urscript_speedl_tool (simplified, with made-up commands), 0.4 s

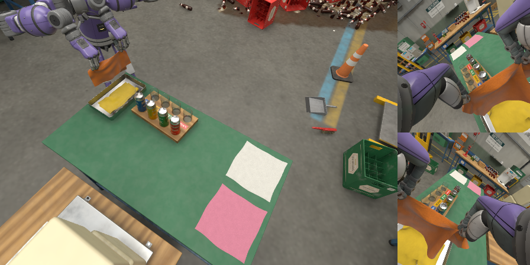R -442 718 804, 0 100 -1, 81 0 -59, 0, tips 12 36 123, 21 43 123, 4 46 124, -13 47 122. L -352 717 931, 1 100 0, -81 1 59, 0, tips 18 -36 123, 17 -48 125, 5 -43 124, -13 -47 122. Base. Camera 1035, 5 85 53, 100 -6 0

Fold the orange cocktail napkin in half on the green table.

right: speedl(in_tool([0.000, 0.000, 0.000, 0.00, 0.00, 0.00]), a=5)
right: rq_move(255)
right: set_thumb([0.000, 0.000, 0.000])
right: set_index([0.000, 0.000, 0.000])
right: set_middle([0.000, 0.000, 0.000])
right: set_ring([0.000, 0.000, 0.000])
left: speedl(in_tool([0.000, 0.000, 0.000, 0.00, 0.00, 0.00]), a=5)
left: rq_move(255)
left: set_thumb([0.000, 0.000, 0.000])
left: set_index([0.000, 0.000, 0.000])
left: set_middle([0.000, 0.000, 0.000])
left: set_ring([0.000, 0.000, 0.000])
set_base([-0.006, -0.072, 0.100])
